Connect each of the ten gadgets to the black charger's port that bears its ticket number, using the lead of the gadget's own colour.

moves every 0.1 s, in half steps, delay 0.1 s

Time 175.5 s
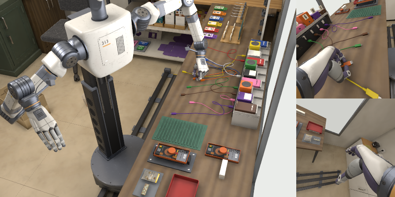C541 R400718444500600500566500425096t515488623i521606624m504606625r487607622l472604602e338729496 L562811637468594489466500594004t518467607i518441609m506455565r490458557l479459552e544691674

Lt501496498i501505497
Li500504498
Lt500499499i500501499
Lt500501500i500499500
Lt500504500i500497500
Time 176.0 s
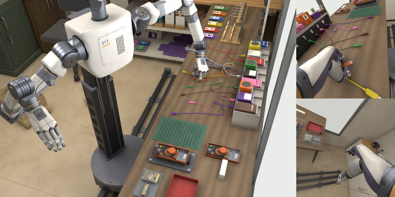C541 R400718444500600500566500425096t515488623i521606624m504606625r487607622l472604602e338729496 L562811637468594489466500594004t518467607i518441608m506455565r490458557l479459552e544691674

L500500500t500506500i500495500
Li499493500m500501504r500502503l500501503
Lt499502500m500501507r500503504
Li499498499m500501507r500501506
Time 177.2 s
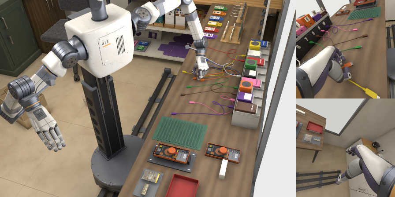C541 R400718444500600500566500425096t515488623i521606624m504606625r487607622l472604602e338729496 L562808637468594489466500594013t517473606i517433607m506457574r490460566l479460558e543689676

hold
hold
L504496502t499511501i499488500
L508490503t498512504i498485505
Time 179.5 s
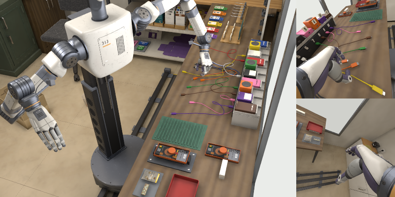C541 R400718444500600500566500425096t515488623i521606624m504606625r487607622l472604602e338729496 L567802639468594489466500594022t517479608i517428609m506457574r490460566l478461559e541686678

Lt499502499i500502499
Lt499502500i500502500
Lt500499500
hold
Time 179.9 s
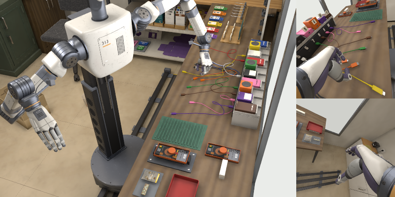C541 R400718444500600500567500425096t515488623i521606624m504606625r487607622l472604602e338729496 L567802639468594489466500594017t516477606i517432607m506457574r490460566l478461559e541686678

Lt501496500i500501500
Lt500498499i500504499
Lt500499500i500501500
Lt500498499i500502499
Lt500500501i500499500
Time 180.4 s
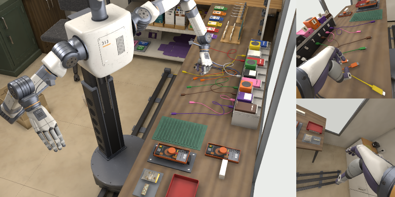C541 R400718444500600500567500425096t515488623i521606624m504606625r487607622l472604602e338729496 L567802639468594489466500594011t517472606i518435607m506457574r490460566l478461559e541686678

hold
Li500499501
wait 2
L494508497500502500500
L487518495500504500500
L484522495500506500500
L484522495
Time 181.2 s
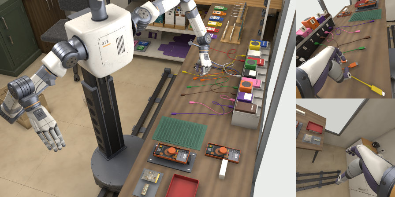C541 R400718444500600500566500425096t515488623i521606624m504606625r487607622l472604602e338729496 L566803639468594489468500595012t517473607i518434608m506457574r490460566l478461559e542687677

L482524496500502500500
L483526494
L487524495
L496518498
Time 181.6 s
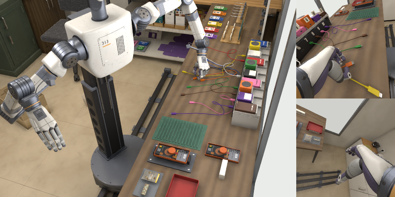C541 R400718444500600500567500425096t515488623i521606624m504606625r487607622l472604602e338729496 L563808638467594490469500595012t517473607i518434608m506457574r490460566l478461559e544690675

L500514500
L500512500
L500510500
L500508500
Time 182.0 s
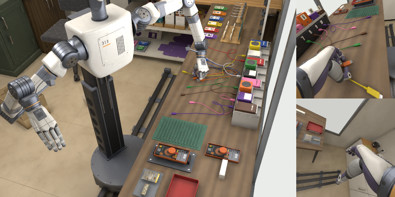C541 R400718444500600500567500425096t515488623i521606624m504606625r487607622l472604602e338729496 L562812638467594490469500595012t517473607i518434608m506457574r490460566l478461559e546692673

hold
hold
hold
Lt500495500i500505500
hold
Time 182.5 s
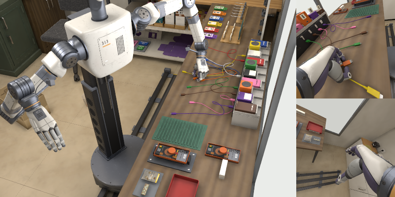C541 R400718444500600500567500425096t515488623i521606624m504606625r487607622l472604602e338729496 L562812638468594490469500595012t517472606i518434608m506457574r490460566l478461559e546692672

Li500505500
L500502498i501505500
Li501505500
Lt500502500i500501500
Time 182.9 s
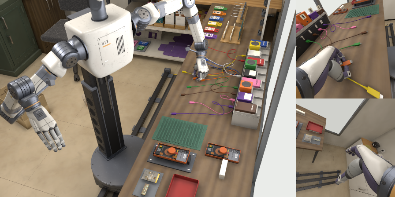C541 R400718444500600500566500425096t515488623i521606624m504606625r487607622l472604602e338729496 L562812638468594490469500595005t518468606i518440608m506457574r490460566l478461559e546692672

L500504500t500498498i500502498m500500499r500500499l501500499
Lt501495497i501504497m500500497r500500497l501499497
Lt501493497i501505497
Li501507497m500500497r500500497l501500497
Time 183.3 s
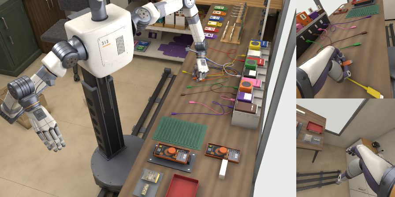C541 R400718444500600500566500425096t515488623i521606624m504606625r487607622l472604602e338729496 L562812638468594490469500595004t518467605i519440607m506457572r490460564l479460557e546693672

L498502500t500494498i501508497m500500497r500500497l500500498
Lm500500497l500500498
L498504500m500500497r500500497l500499498
hold
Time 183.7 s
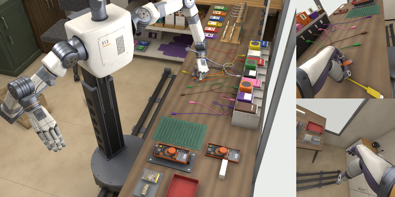C541 R400718444500600500566500425096t515488623i521606624m504606625r487607622l472604602e338729496 L562812638468594489469500595003t519467606i518441607m506456568r490460560l479460554e546693672

Lm500500497r500499497l500499498
hold
Lm500500497r500499498l500499498
L500502500
hold
Lm500499499r500499499
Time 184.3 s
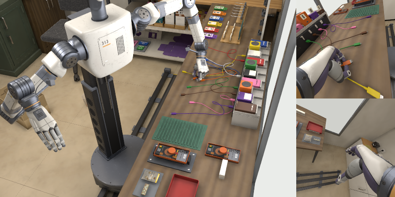C541 R400718444500600500566500425096t515488623i521606624m504606625r487607622l472604602e338729496 L562812638468594490469500595003t519467606i518441607m506456564r490459557l478458551e546693672

hold
hold
L500496500r499499499
L500492500
L500484500t499495497i501507497m500499500
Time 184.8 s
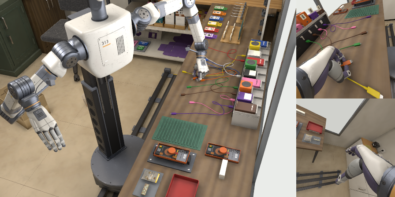C541 R400718444500600500566500425096t515488623i521606624m504606625r487607622l472604602e338729496 L562812638468594490469500595004t519467606i518441608m506455563r490458556l478458551e546692673

L500476500t499497498i501504498
L502464500t499498499m500500501
L508452497r500500501l501500501
L527440489500496500500m500501502
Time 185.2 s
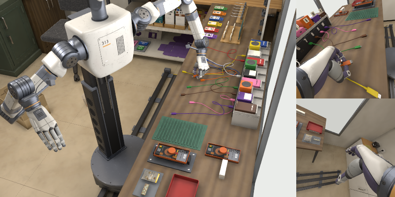C541 R400718444500600500566500425096t515488623i521606624m504606625r487607622l472604602e338729496 L562806638468594490469500595004t518467606i518440608m506455563r490457556l478458551e543689675

L547434482500486500500
L558450479498460500500
L558472481498432500500
L555488483498416500500t500498499r500500501l500501501e468494525
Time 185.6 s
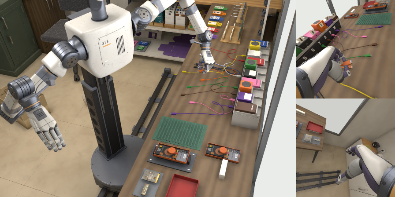C541 R400718444500600500566500425096t515488623i521606624m504606625r487607622l472604602e338729496 L572795634470594483452500588004t518467606i518440608m506456565r490457557l479458552e538682680

L549496485498416500500i501505497m500500499r501500500
L537502489500430498500t501496498i501506497r500500499l500500499
L527506491500442498500i501507497m500499498
L523504492500452500500i501506497
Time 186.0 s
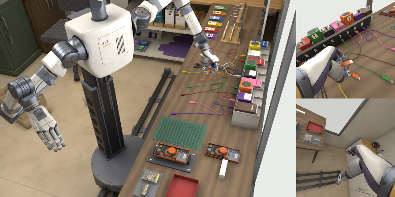C541 R400718444500600500566500425096t515488623i521606624m504606625r487607622l472604602e338729496 L582794630484594470413501550004t518467606i518440608m506456564r490458557l478459552e532683685

L521504492500454500500t500498499i501504498
L523506490500452500500m500500501l500500501e434586530
L523508488500448498500i500504498r500500501e440592520
L527506487502448498500m500501502e464574505
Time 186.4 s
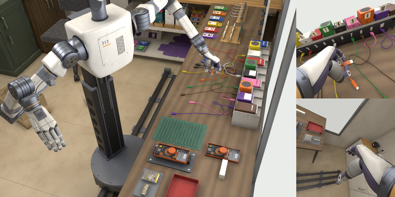C541 R400718444500600500567500425096t515488623i521606624m504606625r487607622l472604602e338729496 L587795628495594465401500517004t518467606i519440608m506455563r490458557l478459552e520696692

L525502492502456498500e513520491
L519502492500468498500e550472481
L513504493500474500500e560460476
L513506493500476500500e558468473
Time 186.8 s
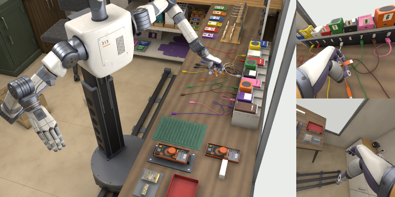C541 R400718444500600500566500425096t515488623i521606624m504606625r487607622l472604602e338729496 L591796627506594466401502488004t518467606i518440608m506456565r490458557l478459552e520702691

L514504495500476500500e550476473
L511504493500476498500e548480472
L513504493500472498500e545484470
L525508490500454500500
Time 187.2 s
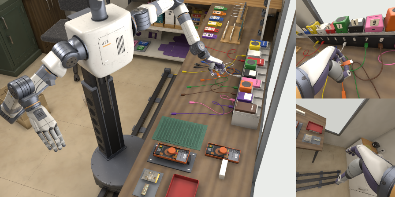C541 R400718444500600500567500425096t515488623i521606624m504606625r487607622l472604602e338729496 L594797625512594467404502471004t518467606i518440608m506456565r490458557l478459552e531697685

L541512484500432500500
L550520475502418500500e615488375
L552522473502418500500t500497498i501506497m500500499e593510375
L546524476502428500500t500496498r500499499l501500499e561532400
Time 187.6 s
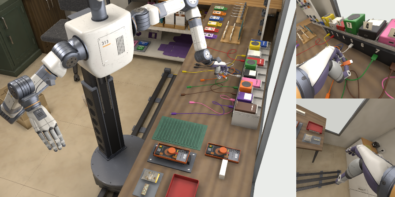C541 R400718444500600500567500425096t515488623i521606624m504606625r487607622l472604602e338729496 L603800622526594476428503430004t518467606i518440608m506456565r490458557l478459552e550693668

L540522480502440500500t500495497i502507496m500499498e541538420
L533520485502458500500t500494497i502508496e527534439
L527512487500474500500t500495498i501507496r500500499e518524456
L515508493500486500500t500496498e506512481
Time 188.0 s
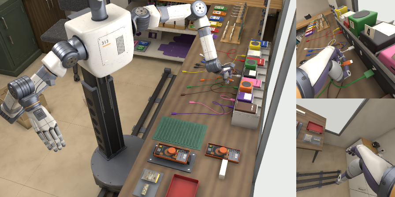C541 R400718444500600500567500425096t515488623i521606624m504606625r487607622l472604602e338729496 L612804619533594489459504409004t518467606i519441608m506455563r490457557l479459551e560700651

Lt499499499i500504498e501506494
Lm500500501
Lr500500501l500500501
Lm500501502
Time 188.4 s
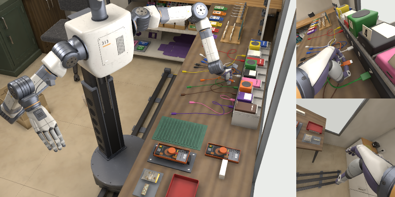C541 R400718444500600500566500425096t515488623i521606624m504606625r487607622l472604602e338729496 L613805618534594490463503407004t518467606i518440608m506455563r490457556l479459551e560702648

hold
hold
L510500495500496500500t500498499
L519500492500492500500t500497499i501505497m500500499
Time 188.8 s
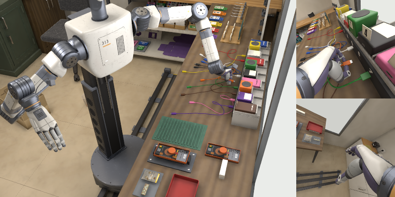C541 R400718444500600500567500425096t515488623i521606624m504606625r487607622l472604602e338729496 L613805618534594490463503407004t518467606i518440608m506456565r490457557l478459552e560702648

L525500490500492498500r500500499l500500499
L523500492500492498500m500499498e503514488
L519500492
L514500495
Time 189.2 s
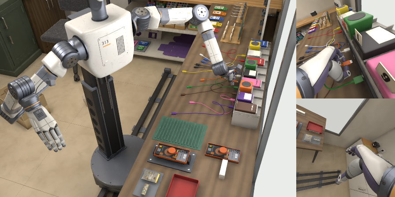C541 R400718444500600500567500425096t515488623i521606624m504606625r487607622l472604602e338729496 L618805616535593492469504405004t518467606i518441608m506455563r490457556l478459551e562703645

L508498497
L506498497
L508500497
L508500497
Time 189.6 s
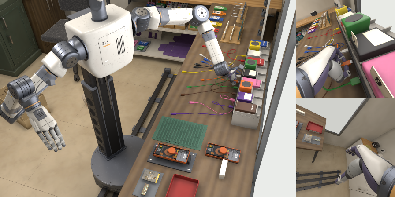C541 R400718444500600500566500425096t515488623i521606624m504606625r487607622l472604602e338729495 L620805616535593492469504405004t518467606i518441608m506455563r490457556l478459551e562704644

L506500497
Lt501496498i501506497
Lt501495497i501508496
Lt502494497
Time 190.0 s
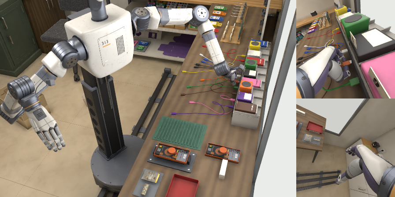C541 R400718444500600500567500425096t515488623i521606624m504606625r487607622l472604602e338729496 L620805616535593492469504405004t517467606i518440608m506455563r490457556l478459551e562704643

Lt502493497i502510495
Lt502487493i503515491m500500501
L504502498498500498500t503481490i505519487
L506502497496502498500t503481489
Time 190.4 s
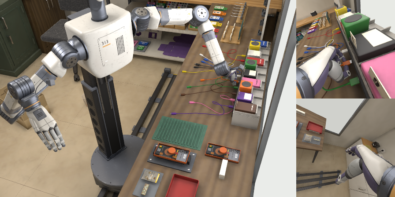C541 R400718444500600500567500425096t515488623i521606624m504606625r487607622l472604602e338729496 L620805616535593492469504405004t518467606i519440608m506455563r490457556l478459551e562704643

Lt503480489i504521486m500500499
L506500497496500500500
hold
L508500495
